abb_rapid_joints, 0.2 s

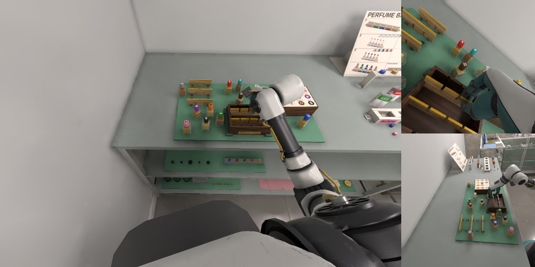R joints 11 33 117 20 -87 28, 477 -373 73, 4 1 -100, 96 -28 3, 0, tips 15 39 124, 24 54 126, 7 54 125, -10 42 58, -22 41 52. Torso joints 349. Base. Camera 79 -24 579, 55 -16 -82, -28 -96 1
MoveAbsJ [11.4,32.7,117.4,19.7,-87.5,28.4], vmax, fine, tool0;
g_MoveTo 0.0;
Set_thumb [15.5,39.0,124.3];
Set_index [23.7,53.9,125.6];
Set_middle [6.6,53.9,125.5];
Set_ring [-10.0,41.6,57.6];
Set_little [-21.8,41.4,52.3];
Set_torso [348.9];
Set_base [0.0,0.0,0.0];

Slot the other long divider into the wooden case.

MoveAbsJ [10.5,33.0,118.3,19.7,-87.6,29.0], vmax, fine, tool0;
Set_thumb [16.1,47.5,121.7];
Set_index [22.9,50.4,123.6];
Set_middle [6.2,49.6,123.5];
Set_ring [-10.4,41.1,58.3];
Set_little [-21.0,40.5,52.8];
Set_base [0.1,0.0,0.0];
